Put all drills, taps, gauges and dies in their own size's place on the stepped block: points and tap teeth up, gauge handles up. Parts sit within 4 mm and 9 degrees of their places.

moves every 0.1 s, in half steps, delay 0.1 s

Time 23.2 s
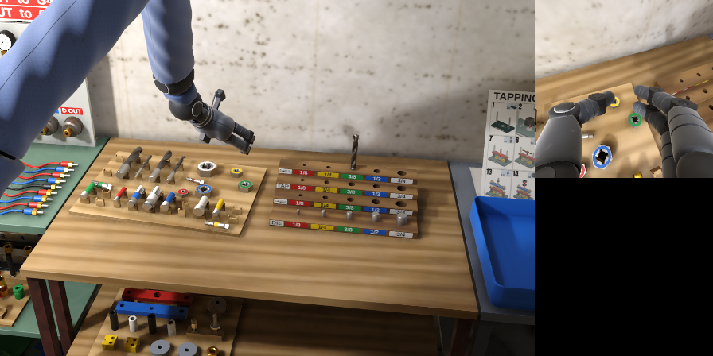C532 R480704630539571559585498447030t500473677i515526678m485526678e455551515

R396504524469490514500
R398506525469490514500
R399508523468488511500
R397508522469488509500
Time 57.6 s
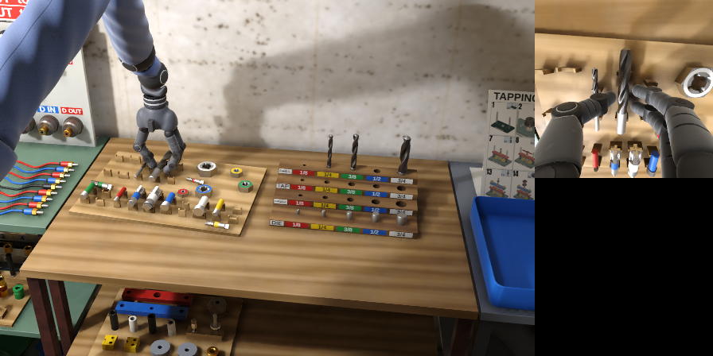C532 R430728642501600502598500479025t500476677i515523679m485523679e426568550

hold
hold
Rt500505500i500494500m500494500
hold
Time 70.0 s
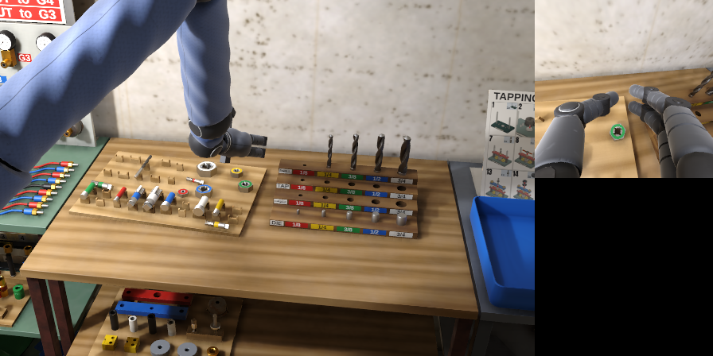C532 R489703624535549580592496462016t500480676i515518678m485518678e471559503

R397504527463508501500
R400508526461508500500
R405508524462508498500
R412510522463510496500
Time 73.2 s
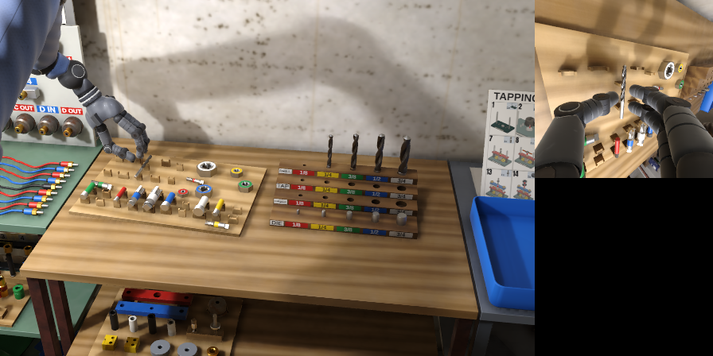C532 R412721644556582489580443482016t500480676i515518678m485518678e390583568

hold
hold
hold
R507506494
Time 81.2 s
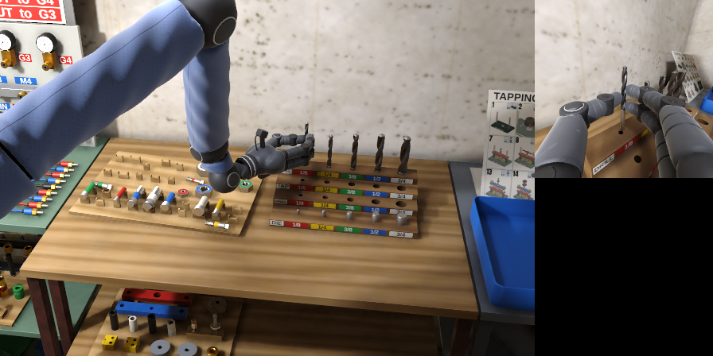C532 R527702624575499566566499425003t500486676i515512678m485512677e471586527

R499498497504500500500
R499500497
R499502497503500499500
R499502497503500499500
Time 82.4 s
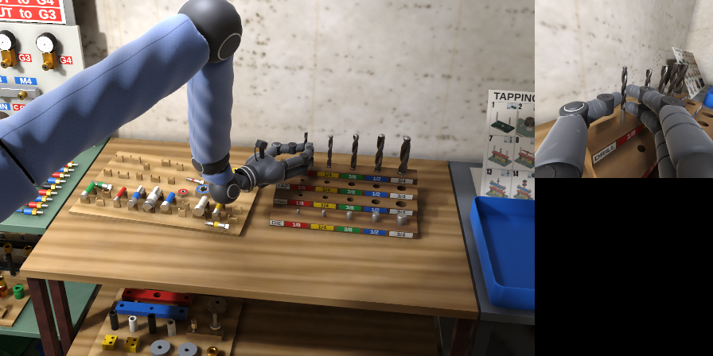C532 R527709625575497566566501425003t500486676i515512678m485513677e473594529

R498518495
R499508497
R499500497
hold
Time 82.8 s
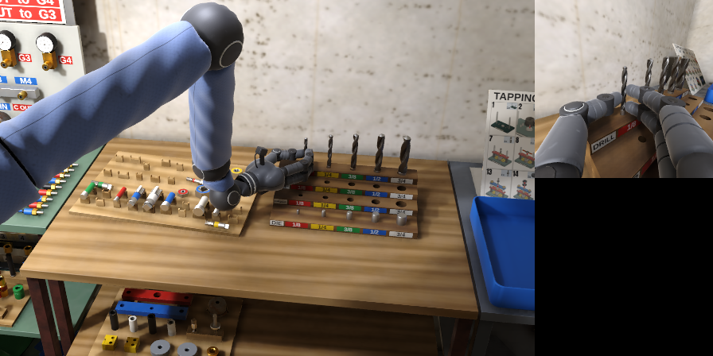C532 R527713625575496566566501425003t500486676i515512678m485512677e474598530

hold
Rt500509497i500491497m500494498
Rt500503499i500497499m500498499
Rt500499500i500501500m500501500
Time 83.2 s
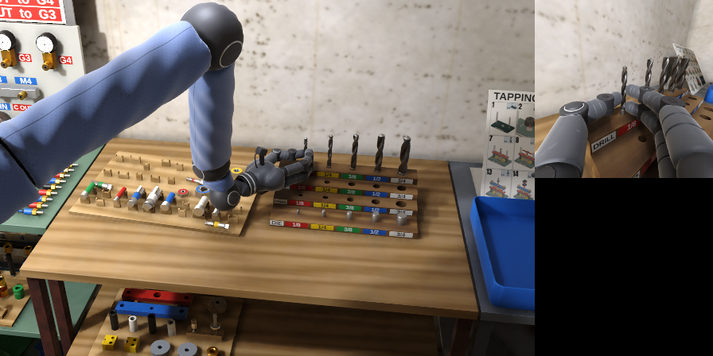C532 R527713625575497566566501425004t500486676i515512678m485513677e474598530

Rt500498500i500502500m500502500
Rt500497500i500503500m500503500
Rt500497500i500504500m500504500
Ri500505500m500502500
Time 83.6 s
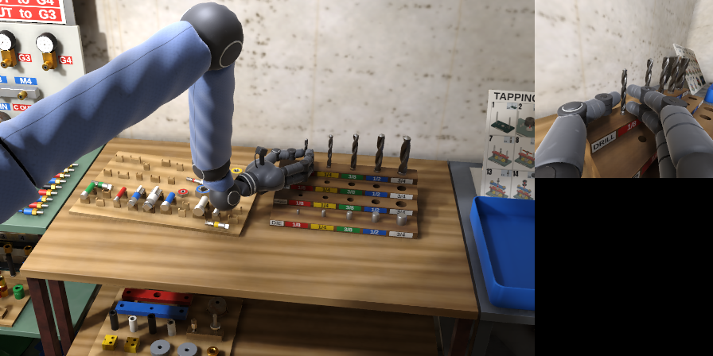C532 R527713625575497566566501425009t500483677i515514678m485515677e474598530

Rm500502500
R498494495t500499500
R486488486t500499500
R476482478t500499500
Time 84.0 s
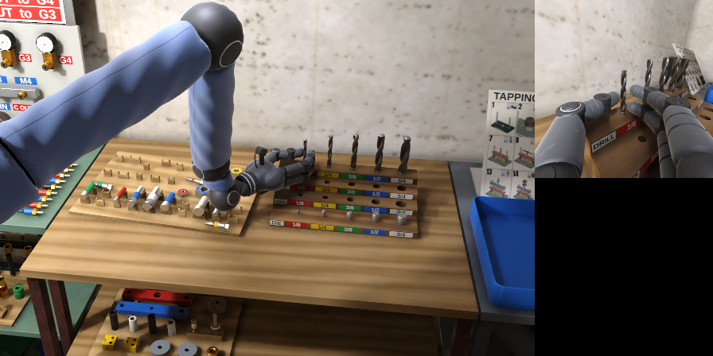C532 R526713624575497566566501425015t500481677i515519678m485518678e474598530

R474480473m500501501
R477480476
R484488485
hold
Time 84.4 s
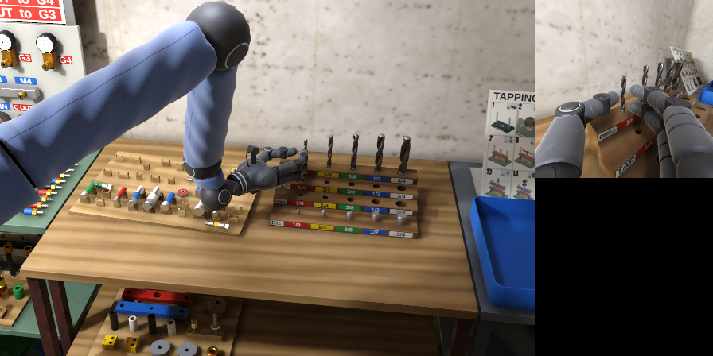C532 R521710620575497566566501425016t500480677i515519678m485519678e477596526

hold
R499496497
R498492495t500497500i500502500m500502500
R487480491
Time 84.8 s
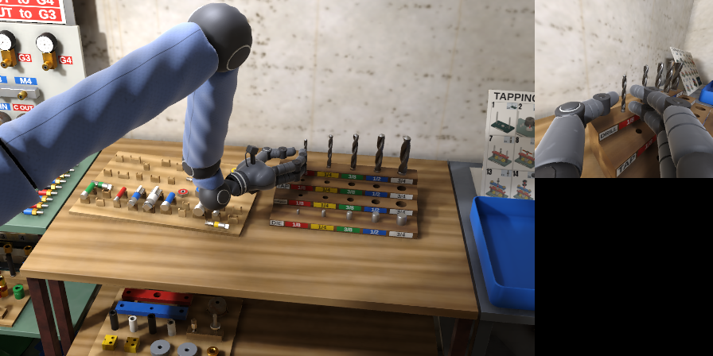C532 R521710620575497566566501425016t500480677i515519678m485519678e478596525

R471466487499498502500
R444464485495494507500
R418472485490490509500e487454491
R400484487487488512500e480454497
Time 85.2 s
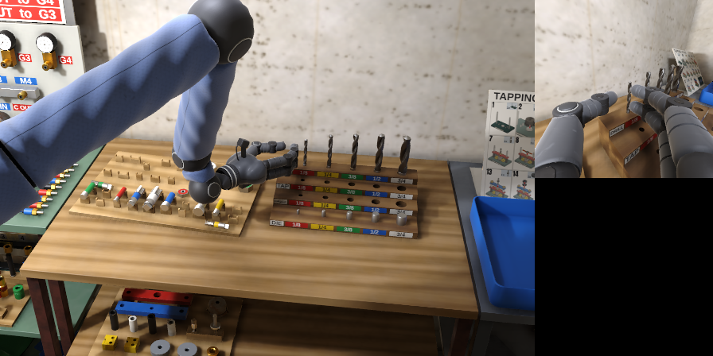C532 R512704618573501568568501427021t500477677i515521678m485521679e478591522

R392492491486486514500
R390498492483486515500
R389498494482486514500
R385498492479488515500
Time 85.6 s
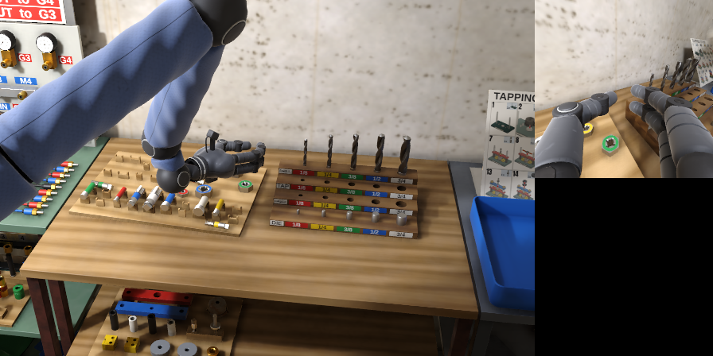C532 R490704616565516574575501434021t500477677i515521678m485521679e476582519

R388498491479488515500
R388500491476490517500e505496491
R389500494473490515500e508510497
R386502495471492514500
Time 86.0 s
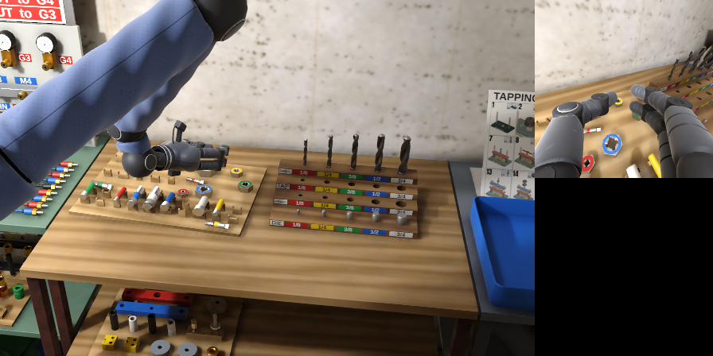C532 R466705616556535575580500440021t500477677i515521678m485521679e476579517

R388502495469492514500
R392504497466494515500
R396502497465496512500
R401504496464498510500
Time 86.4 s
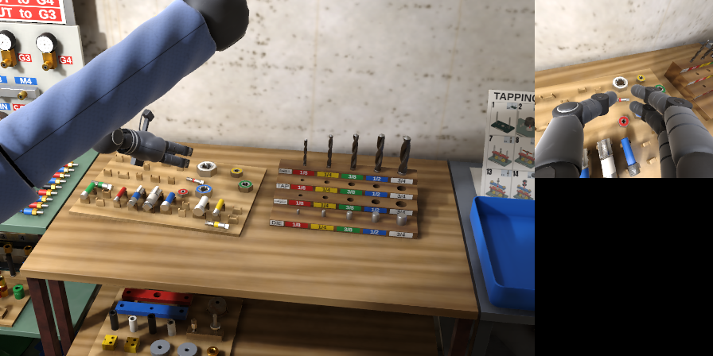C532 R442706615548558566583494445021t500477677i515521678m485521679e477584519

R411504498465500508500
R434504498470500506500
R456502498477500504500e491538529
R465500497482500502500e478508528
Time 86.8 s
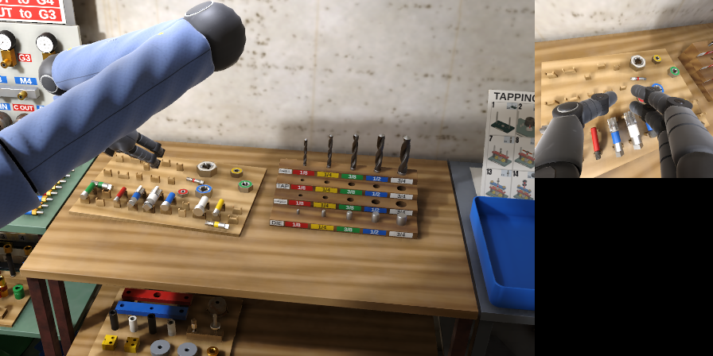C532 R426708615544574551584486448021t500477677i515521678m485521679e475597528

R467500498485500501500e467490530
R465502497484500502500e463482529
R464502499482500502500e463482529
R464500499480500501500e461484530
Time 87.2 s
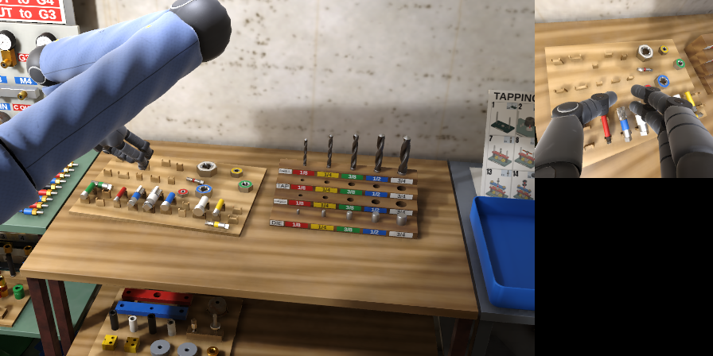C532 R418709614543580541584481450021t500477677i515521678m485521679e469595535

R465502497480500501500e454478530
R463502496478498500500e444462530
R456502498477498500500e427448534
R454502497476498501500e416446534
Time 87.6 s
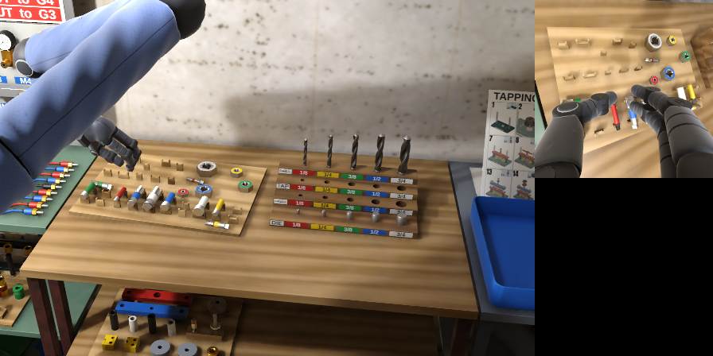C532 R410711614543585529584473454021t500477677i515521678m485521679e457587542

R449504498474498501500e403444534
R443506497470496499500e381442538
R439506498467496498500e360446540
R436506499465496497500e359464542
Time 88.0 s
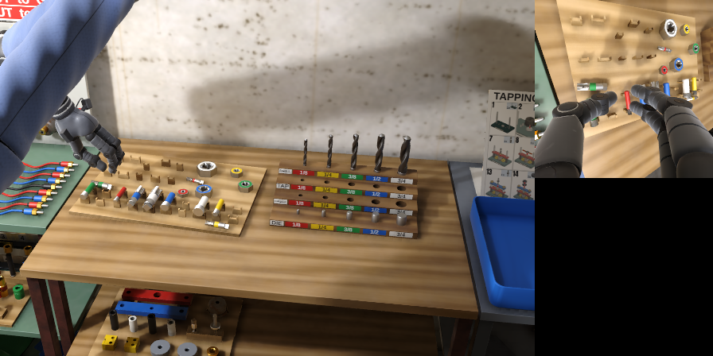C532 R399713614544589511585463462021t500477677i515521678m485521679e433574549

R436508499465494497500e376496544
R439516498467494498500
R448522497471494497500
R467528498481496499500
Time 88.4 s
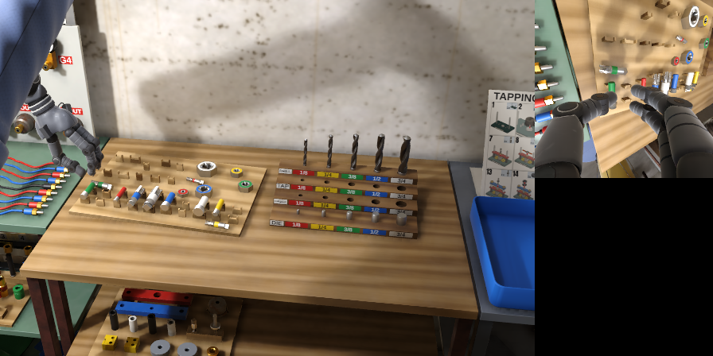C532 R385716614547588490585452476021t500477677i515521678m485521679e405570558

R482526495490498498500
R496516494
hold
hold
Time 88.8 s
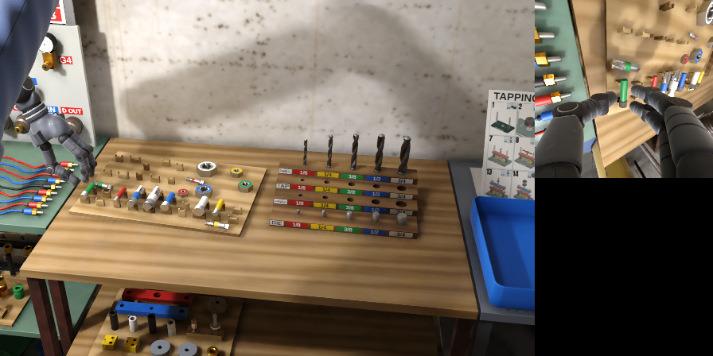C532 R381721614548586485584449481021t500477677i515521678m485521679e395574563

hold
hold
hold
hold
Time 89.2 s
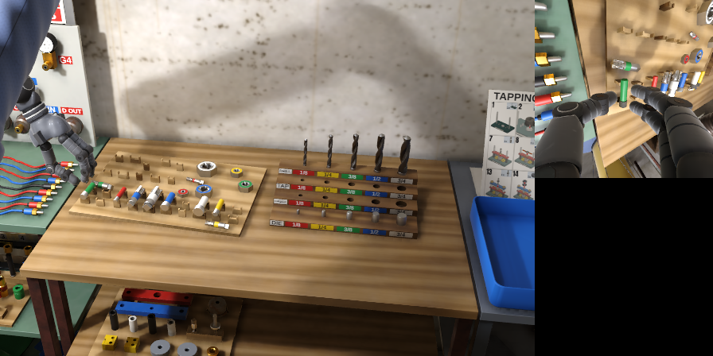C532 R381721613548586485584450481021t500477677i515521678m485521679e395574563

hold
hold
R501496498
hold
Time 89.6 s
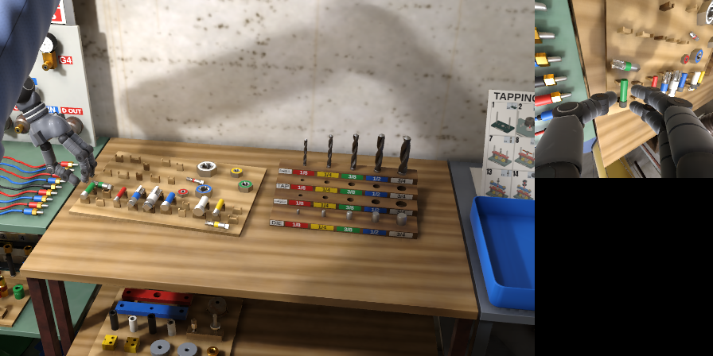C532 R381721613548586485584450481021t500477677i515521678m485521679e395574563

hold
hold
hold
hold
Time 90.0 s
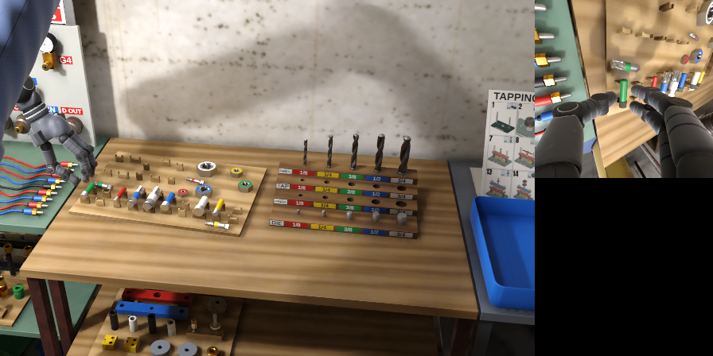C532 R382721614548586485584450481021t500477677i515521678m485521679e395574563

R501496496
hold
hold
R499496497
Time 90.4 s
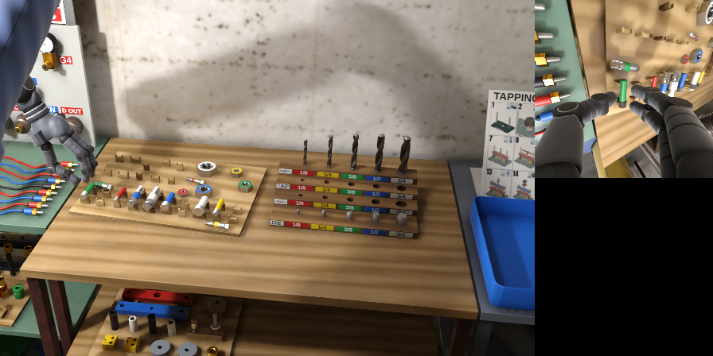C532 R382721614548586485584450481021t500477677i515521678m485521679e395574563

hold
hold
hold
hold
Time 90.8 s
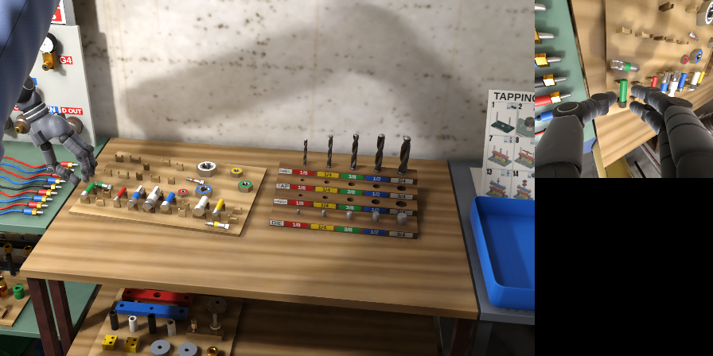C532 R382721614548586485584450481021t500477677i515521678m485521679e395574563

hold
R507508494
R511518494501498503500
R516524493
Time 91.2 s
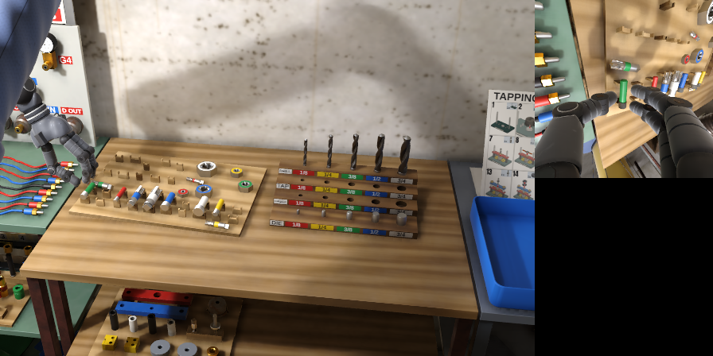C532 R383722613548586485584450481021t500477677i515521678m485521679e396574563

R516522493
R514520492
R508514495
R506506496
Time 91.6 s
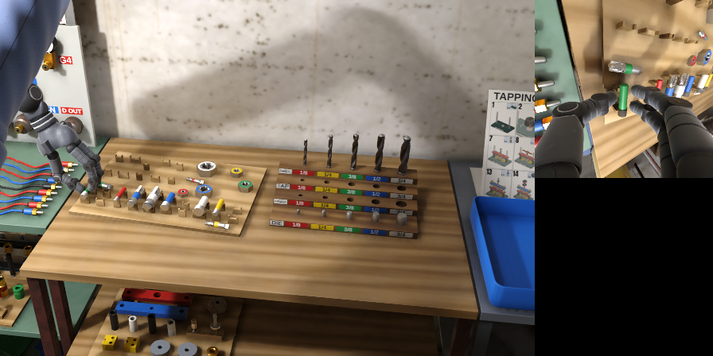C532 R385728613547587486585451482021t500477677i515521678m485521679e398577564

hold
hold
hold
Rt500505500i500494500m500494500
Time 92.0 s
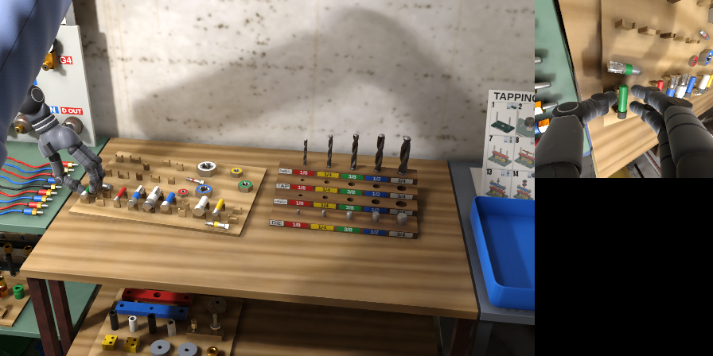C532 R386728612547587486585451482021t500477677i515521678m485521679e399578564

hold
Rt500505500i500494500m500494500
Rt500505500i500494500m500494500
Rt500503499i500497499m500497499
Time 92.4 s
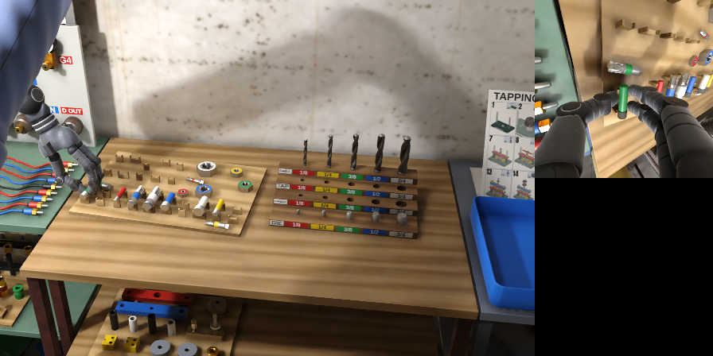C532 R386728613547587486585451482012t500481677i515516679m485516679e399578564

Rt500508497i500493497m500493497
Rt500513494i500490495m500490495
Rt500514493i500490495m500490495
Rt500512495i500492497m500492497
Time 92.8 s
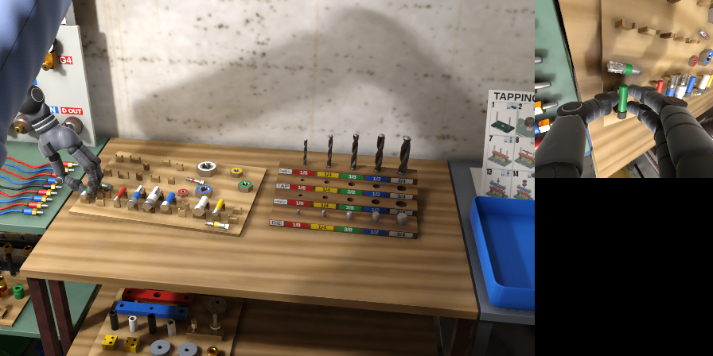C532 R386728613547587486585451482009t500482677i515514678m485514678e399578564

Rt500509496i500493497m500493497
hold
hold
R499480497
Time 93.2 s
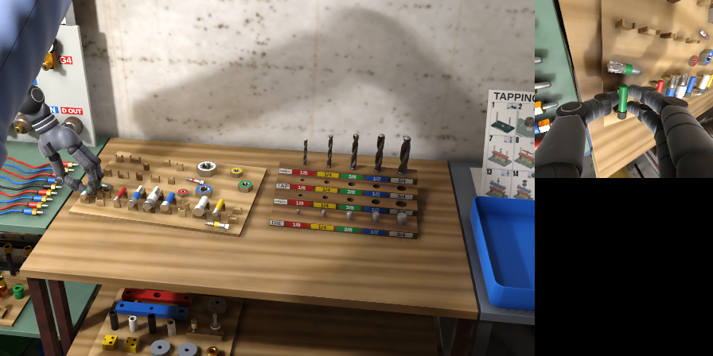C532 R386728613547587486585451482010t500482676i515515678m485514678e399578564

R501462496
R515442495506502502500
R533434493509504504500
R553448490515504506500t500510496
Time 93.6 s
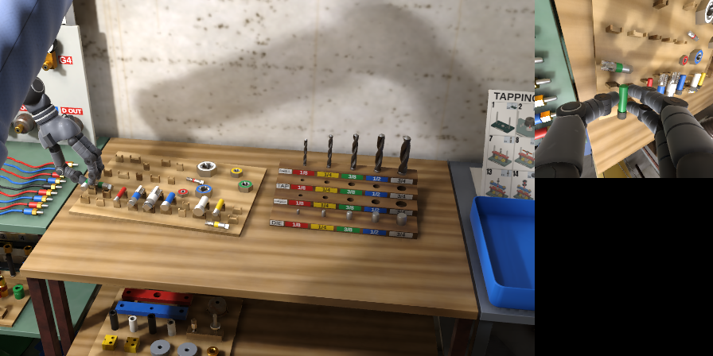C532 R388720612546588488585452479010t500482676i515514678m485514678e402573561

R568470490519506505500t500511495i500492497m500492497
R573484489521506506500t500513495i500491497m500491497e593490459
R575486490523506507500i500490496m500490496e571470450
R573486488523504507500e549454446
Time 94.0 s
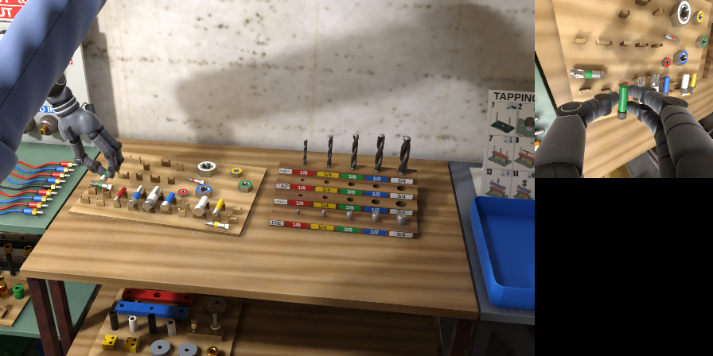C532 R402715611541591499587460470009t500482676i515514678m485514678e423568551

R579486485526504506500e538446442
R589488485528504506500e529438436
R601488483531504508500e527438431
R603486484531504508500e551460430
